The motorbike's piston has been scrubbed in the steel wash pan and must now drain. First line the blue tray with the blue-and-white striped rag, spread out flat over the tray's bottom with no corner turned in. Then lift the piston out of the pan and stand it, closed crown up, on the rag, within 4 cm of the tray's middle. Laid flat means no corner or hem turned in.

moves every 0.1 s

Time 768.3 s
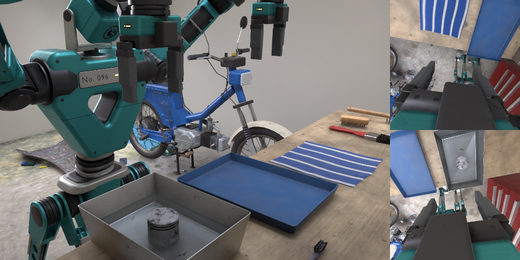C518 R484534405500600500434500425094e411491398 L548527489500600500434500424094e521487556

hold
hold
L501499502
L503498505500498499500
L505497508499497498500
L506495511499496498500
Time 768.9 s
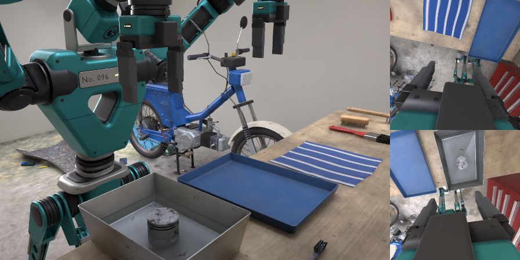C518 R484534405500600500434500425094e411491398 L550526492502600499437501422094e521487558

L507494514499496498500e494498511
L508494517499495498500e492497514
L509493521498494497500e492499516
L511493524498493497500e491501519
L511493526497492497500e491502520
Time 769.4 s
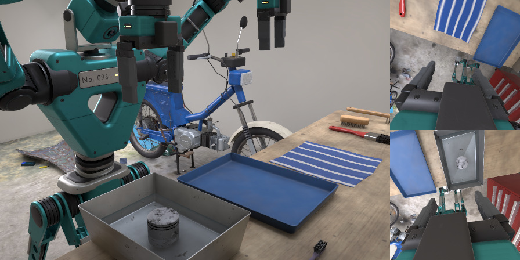C518 R484534405500600500434500425094e411491398 L555522503507600496446501416094e517486566

L511493528497491497500e491504522
L510494531497491497500e490505523
L510496533497490497500e489507525
L509498535496490498500e489509526
L508500535495491498500e489512526
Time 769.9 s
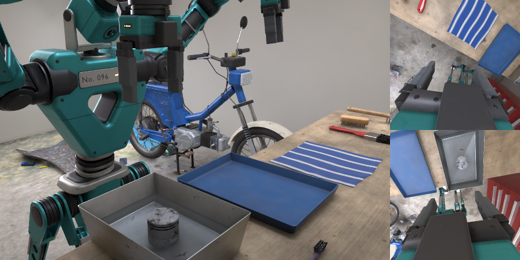C518 R484534405500600500434500425094e411491398 L560520521513599490463496407094e511490580

L508502535495491499500e490514526
L507505534495491500500e491516525
L506508532494491500500e492519524
L505512530494492500500e493523523
L504514526494493501500e495524520
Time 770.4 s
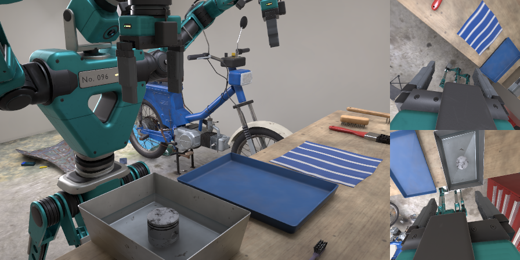C518 R484534405500600500434500425094e411491398 L563524539516597481478485404094e507501594

L504517522494494502500e496525518
L504519517494495502500
L503520512494496502500
L503521506494498502500e503528510
L503521500494499502500e506529507
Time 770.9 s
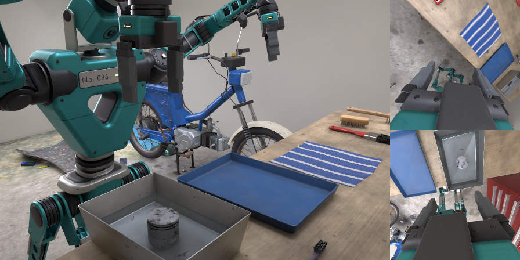C518 R484534405500600500434500425094e411491398 L565535546514594470486472405094e506516602

L503521495494500502500e509527503
L502519490495502502500e511526500
L501517485496503501500e513525497
L501518481498503501500e515523494
L499520479500502503500e517520491
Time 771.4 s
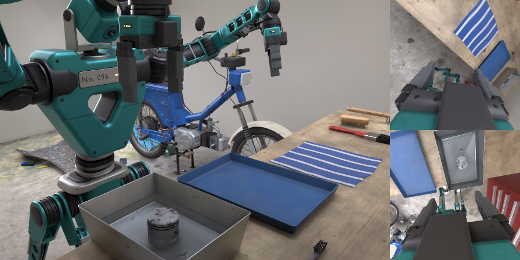C518 R484534405500600500434500425094e411491398 L566546538510592462483464408094e512531602

L497522477502502504500e516514490
L496520476503502503500e516511489
L496517475504502501500e516509488
L496514475505503500500e516507486
L495511476505503499500e516504484
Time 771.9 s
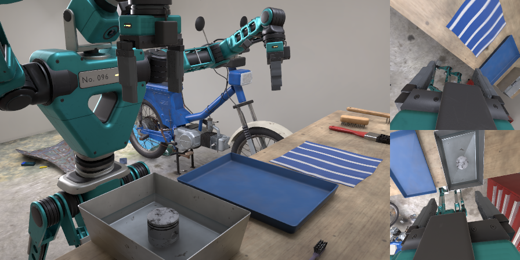C518 R484534405500600500434500425094e411491398 L564555524505595469480470407094e521537595

Re500499500 L494509477506503498500e514499485
L494506479506503497500e513496485
Re500500501 L495503478507503496500e513492484
L496503482507502496500e511491485
L496501486507502495500e508490488
